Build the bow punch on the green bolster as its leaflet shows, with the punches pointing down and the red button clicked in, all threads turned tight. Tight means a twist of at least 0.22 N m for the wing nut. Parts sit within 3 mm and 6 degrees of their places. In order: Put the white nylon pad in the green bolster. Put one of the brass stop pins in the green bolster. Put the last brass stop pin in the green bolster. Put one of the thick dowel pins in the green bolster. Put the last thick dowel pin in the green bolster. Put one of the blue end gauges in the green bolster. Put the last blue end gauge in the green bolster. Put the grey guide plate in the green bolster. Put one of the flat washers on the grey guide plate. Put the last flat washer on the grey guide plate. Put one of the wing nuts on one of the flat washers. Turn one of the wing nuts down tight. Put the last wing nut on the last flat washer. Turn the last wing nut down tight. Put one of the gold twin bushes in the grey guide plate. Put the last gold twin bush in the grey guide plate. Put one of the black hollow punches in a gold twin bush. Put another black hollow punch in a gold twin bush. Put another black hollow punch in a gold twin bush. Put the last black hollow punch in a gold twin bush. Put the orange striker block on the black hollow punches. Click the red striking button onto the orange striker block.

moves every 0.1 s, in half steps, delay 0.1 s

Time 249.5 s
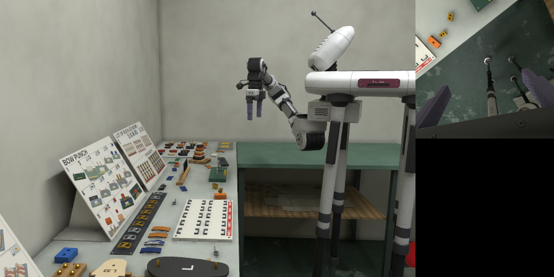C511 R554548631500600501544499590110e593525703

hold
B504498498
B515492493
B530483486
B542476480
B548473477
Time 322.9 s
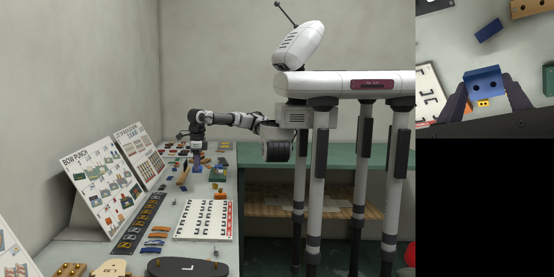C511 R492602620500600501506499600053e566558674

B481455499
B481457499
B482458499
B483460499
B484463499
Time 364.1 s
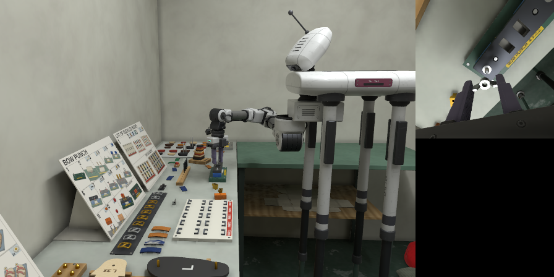C511 R512606657499600500569500572035e581557713

R499516502
R500508500
hold
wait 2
R498500499
R498502499
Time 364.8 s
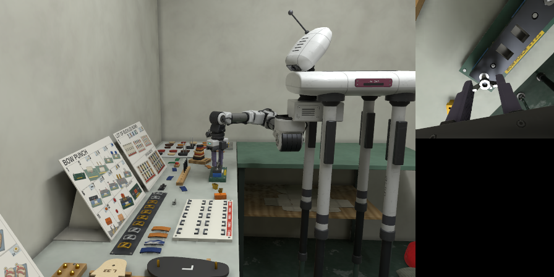C511 R512609658499600501569500572035e583559714

R498506499
R500508500
R500510500
R500510500
R500510500
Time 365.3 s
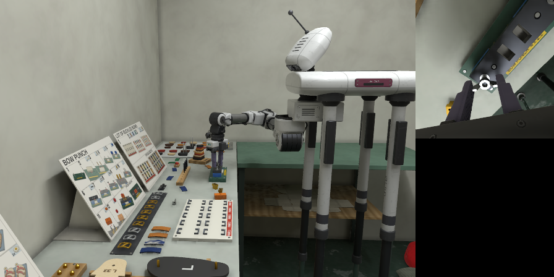C511 R512611658499600501569500572035e582560714

R500510500
hold
R500500500
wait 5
R502500501500500500510
hold
hold
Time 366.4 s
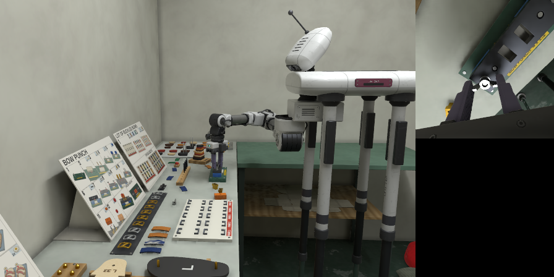C511 R512612657499600501569500572035e582560714

hold
hold
hold
R496498503
R489492517
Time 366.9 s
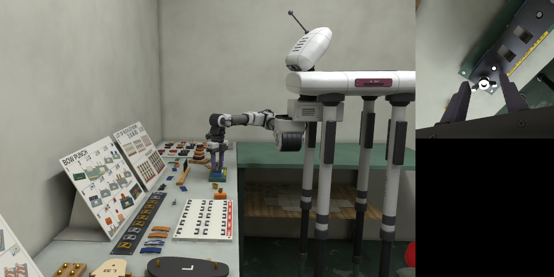C511 R512612658499600501569500572045e583560714

R487488534
R501490546
R520496544
R536500530
R543500513
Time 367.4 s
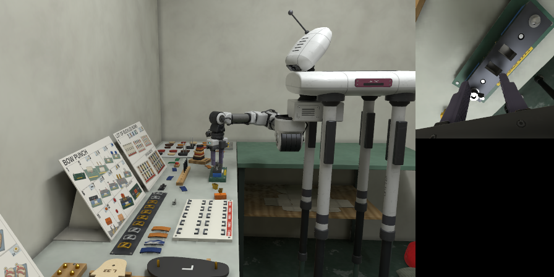C511 R514610667499600501569500572045e591561715

R542500497
R537500481
R526502466
R512502459
R492502460
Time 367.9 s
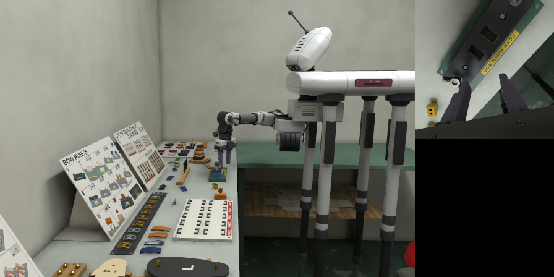C511 R522610662499600501569500572045e595560715

R475500466
R463500481
R457500496
R460500515
R470500532
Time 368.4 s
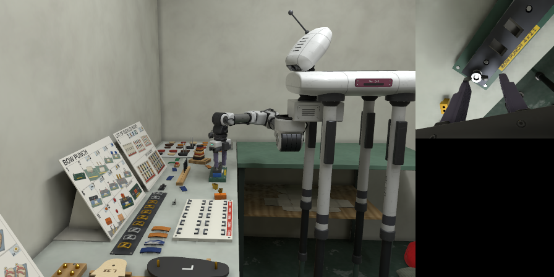C511 R514610659499600501569500572045e585559714

R488500541
R506502541
R524500535
R535500523
R543500504
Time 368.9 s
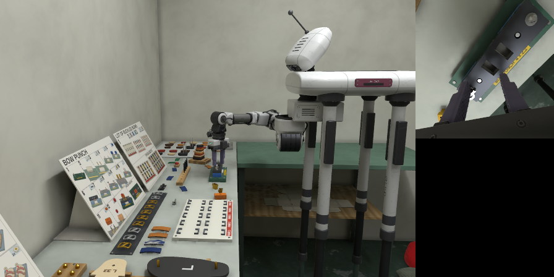C511 R515610667499600500569500572046e590561715

R541500485
R529500470
R516502461
R495502457
R479502462
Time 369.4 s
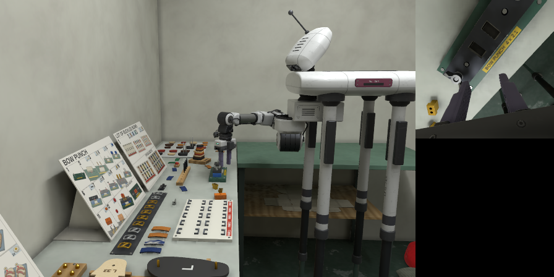C511 R522611660499600501569500572045e593560715

R466500478
R459500492498500499500
R458500512
R466500527
R481500540
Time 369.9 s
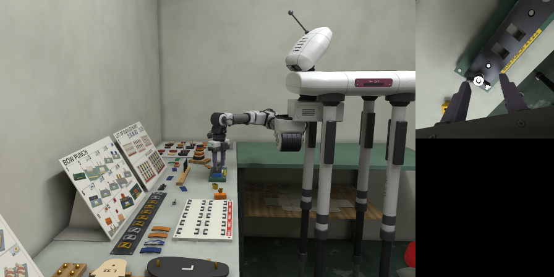C511 R513611659500600501569500572045e585559714

R502500544
R521500538
R534500526
R543500509
R543500491
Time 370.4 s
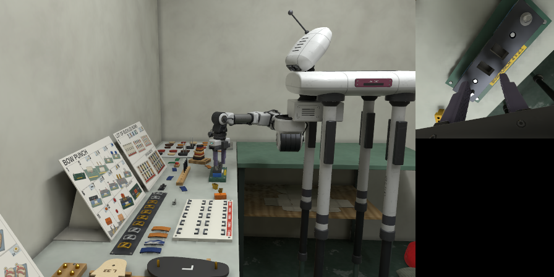C511 R517611667499600500569500572046e592561715

R533500472
R520502461
R500502457
R482502461
R466500474
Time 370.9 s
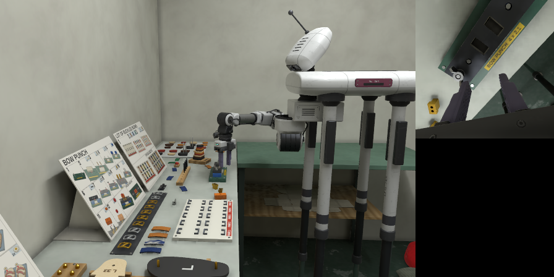C511 R521611659499600501570500572044e591560715

R460500486
R458500507
R465500524
R480500539
R496500543
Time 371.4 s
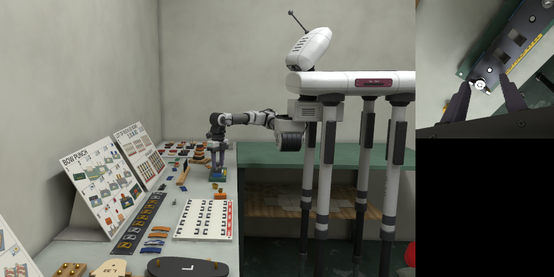C511 R512611661500600500569500572046e585560714

R515500540
R530500529
R543500513
R545500496
R536502478
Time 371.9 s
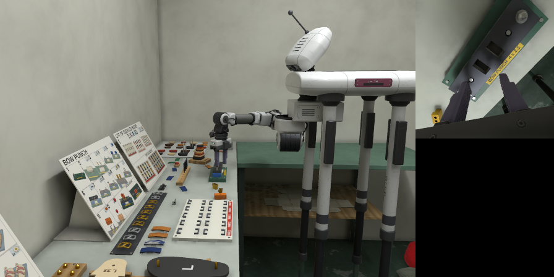C511 R519611667499600500569500572046e596561715

R523502465
R504500457
R487500460
R472500472
R463500485
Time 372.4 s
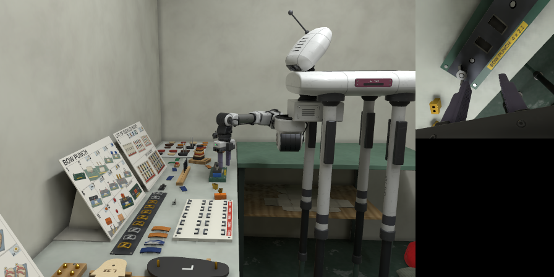C511 R520611659500600501569500572044e592560715

R461500505
R470500518
R484500519
hold
hold
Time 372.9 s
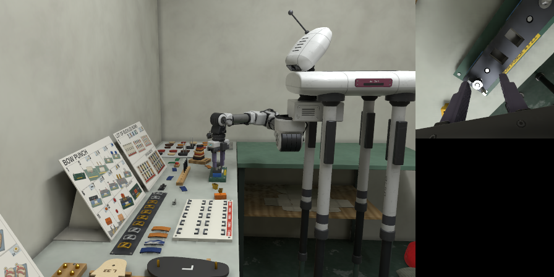C511 R514611660500600500569500572045e586559714

R498502499500500500475
R494506490
R490508479
R491506482
R497502492500504500500
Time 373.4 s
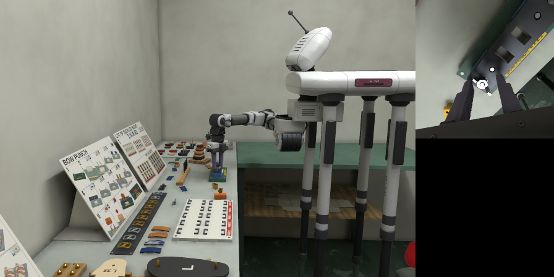C511 R512613657500600500569500572021e582559714

R500500500500528500500
R500500500500556500500
R500500500500586500500
R500500500500604500500
R500500500500612500500
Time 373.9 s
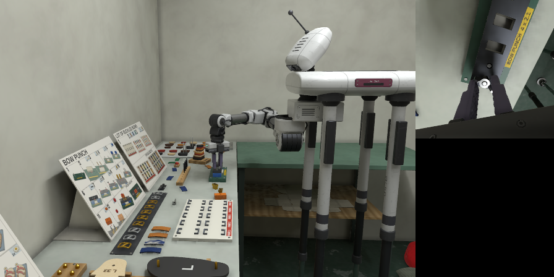C511 R512613657500600501594500534021e583557714

R500500500500614500500
R500500500500616500500
R500500500500616500500
R500500500500616500500
R500500500500614500500
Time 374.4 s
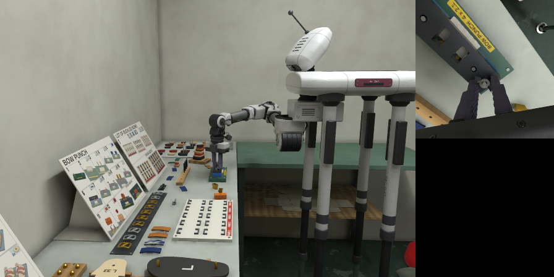C511 R512613657500600501572501430021e584547711

R502498501500604500500
R502498501500590500500
R502498501500572500500e503494499
R502500501500556500500e499520506
R500500500500548500500e498524508
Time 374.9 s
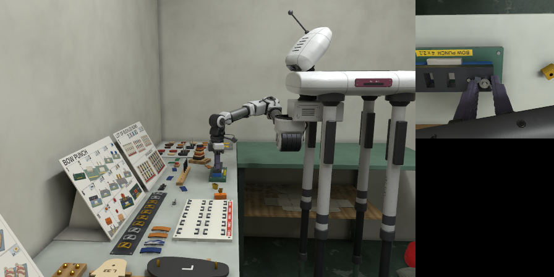C511 R512613657499600501506501400022e584543710

R500500500500548500500
R500500500500548500500
R500500500498548499500
R502500501498548499500
R502500501500546500500e500502500
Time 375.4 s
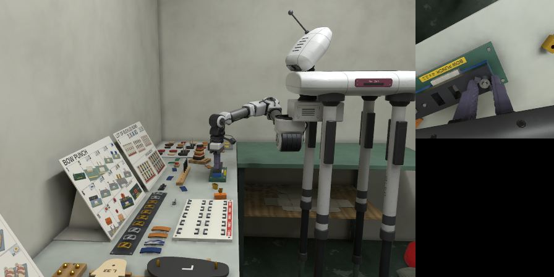C511 R512613657500600500465500406023e585542710

R500500500500536500500e497518505
R500500500500526500500e497520505
R500500500500520500500
R500500500500496500500e501494498
Re500496500
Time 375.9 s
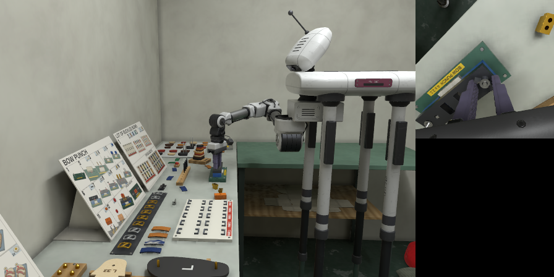C511 R512613657499600501450500414022e585544711

hold
hold
hold
R500500500500500500505
hold
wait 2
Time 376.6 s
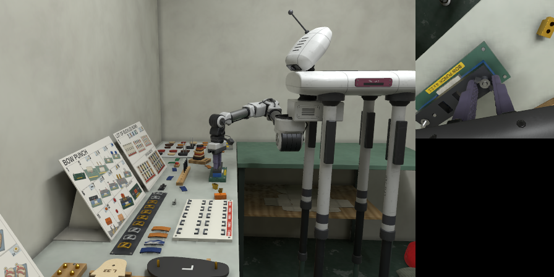C511 R512613657499600500452500412027e584544711

R500496500
R500480500
R495460493500498500526
R483440468500494500500e471482491
R468438440500490500500e430500488
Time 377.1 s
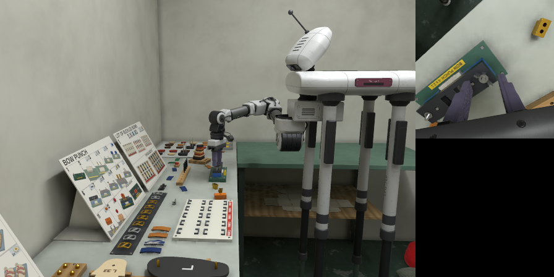C511 R511605655499600500454500411053e583541710

R450460409500488500500e391502479
R438486389501488498500e366494462
R432500379501488498500
R433502377500488500500e361512439
R433500377499488502500e364526432
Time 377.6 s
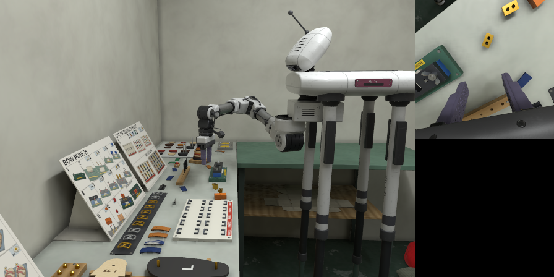C511 R496600627500600501463501407053e550541699

R433502377500490500500e375518419
R430500378500490500500
R430500378499488502500
R430500378499488502500
R434506380499488502500
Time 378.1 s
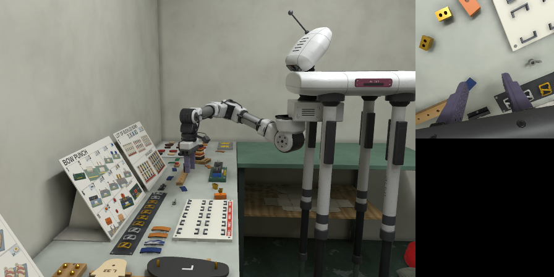C511 R479600596500600501473501404053e522543674

R436518385499490502500
R444536403499490502500
R465560441
R483572476
R495560497
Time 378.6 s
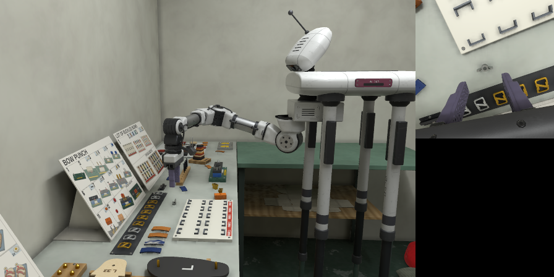C511 R468609576500600501479501402053e511548655

R499536502
R499514502
hold
R500500500
hold
R499504502
R498516504500504500500
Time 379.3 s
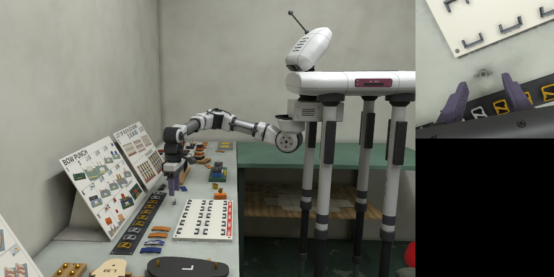C511 R468615575500600500479500402053e510552655

R499530506
R500544504500504500500
R498548504500504500500
R499540502
R500526500
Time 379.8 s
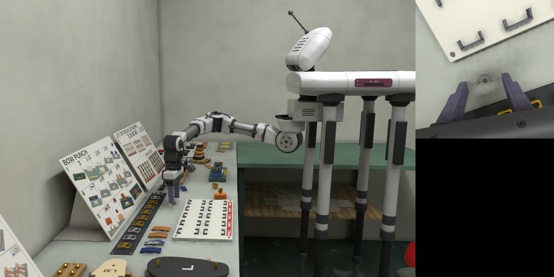C511 R467625577500600501476500403053e509555656

hold
hold
R500500500500500500460
R499500502500500500460
R499500502500500500460
hold
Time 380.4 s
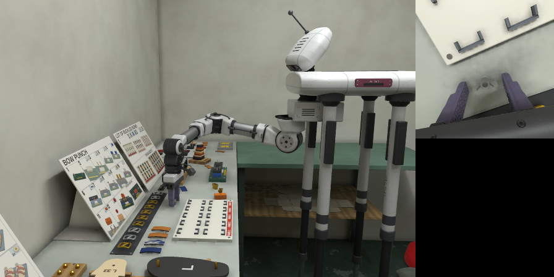C511 R467627577500600501476500403039e509557656

R500500500500500500461
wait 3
R501482498500498500500
R502462501500492500500
R504428509500472500500
R509408525500450500500e517468524
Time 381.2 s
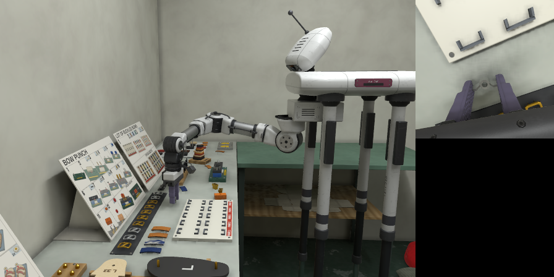C511 R467622577500600501480500402035e510554656

R526422563500438500500
R544456602501434498500
R552480626499434497500
R553490631498436499500
R556494631500436500500
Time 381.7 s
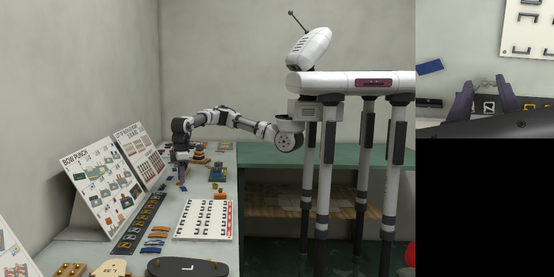C511 R476608599500600500534500406035e524551680

R556496631501436498500
R556496631501438498500
R555494632501438498500e607528585
R555494632500438500500
R553496631500436500500
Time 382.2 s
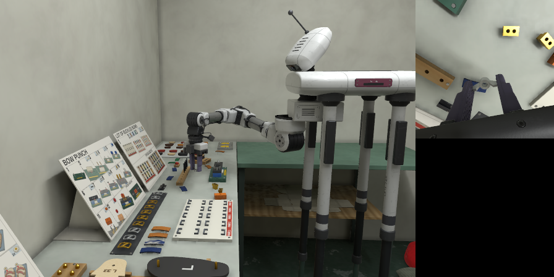C511 R489606629500600500576500434035e544554699

R553496631500436500500
R554494630501438498500
R554494630501438498500e626498532
R554494630502438501500e627492521
R554494630502438501500e616496511
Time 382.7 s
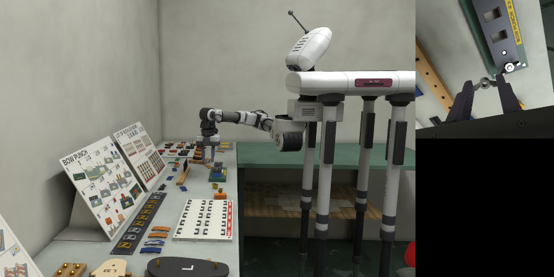C511 R502605662500600500599500485035e576560713

R553496624502440501500e607492502
R542504605501448498500e584494499
R533514580501460498500
R518524543500478500500
R505528516502492501500
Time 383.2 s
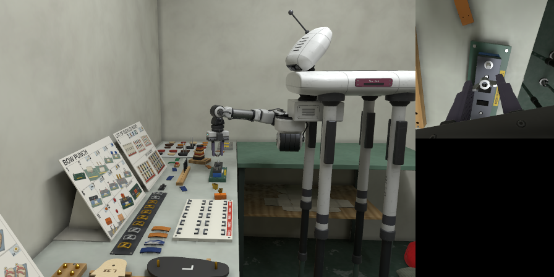C511 R515606692500600500594500534035e601561714

R500518500
hold
R500500500
hold
hold
R500504500
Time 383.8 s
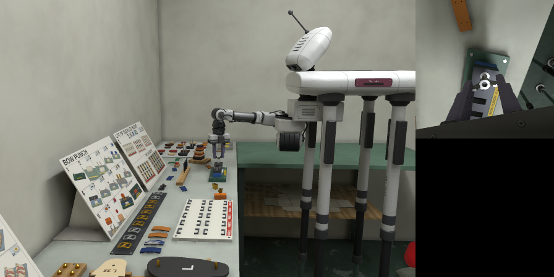C511 R515609693500600501594500535035e602562714

R500508500
R502510501
R500510500
R500510500
R500510500
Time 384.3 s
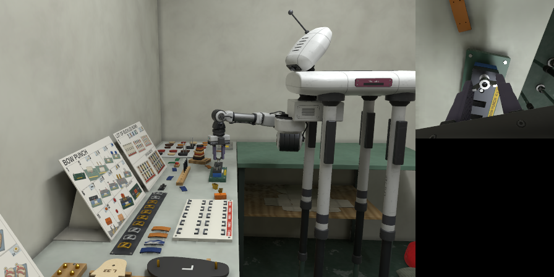C511 R515611693500600501594500535035e602563715

R500510500
R500510500
hold
R500500500
hold
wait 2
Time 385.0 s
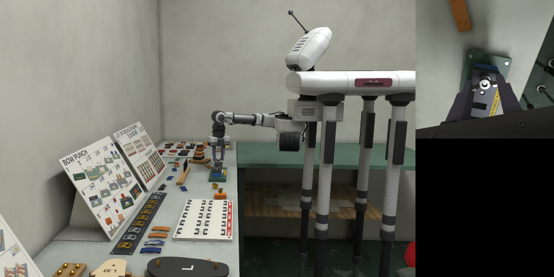C511 R515612693500600501594500535035e602564715

hold
hold
R502500501500500500510
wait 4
R498496512
R499488533
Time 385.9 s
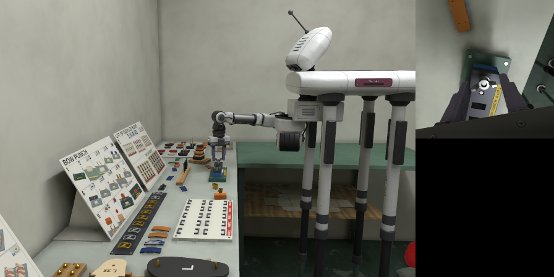C511 R515612693500600501594500535045e602564715

R510488541
R529494535
R543498522
R547498504
R541500485
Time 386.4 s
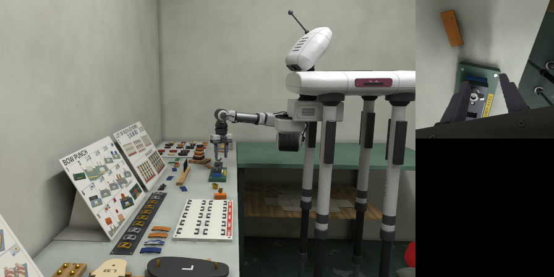C511 R520610701500600501594500535045e608564714

R533502472
R517502464
R503500456
R482500461
R466500471
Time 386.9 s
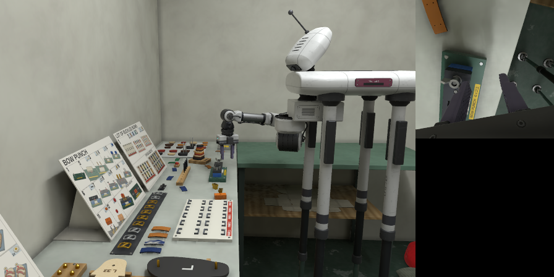C511 R526610693500600501594500535045e612564713

R458502489
R456502506
R465500524
R478500538
R497500544
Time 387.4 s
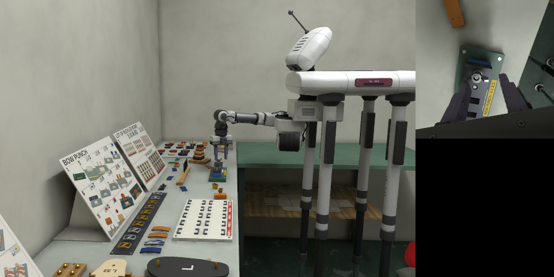C511 R517610693500600501594500535045e604563714

R515500540
R531500527
R540500514
R543500495
R539500477
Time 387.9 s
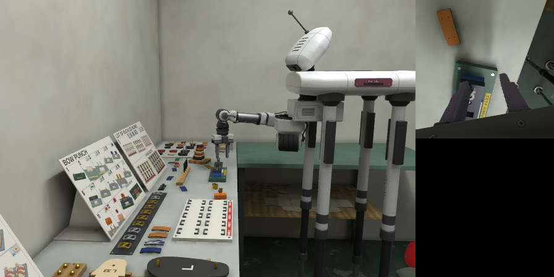C511 R523611700499600501594500535046e612564713

R523500465
R506502458
R487502460
R470502466
R459500483
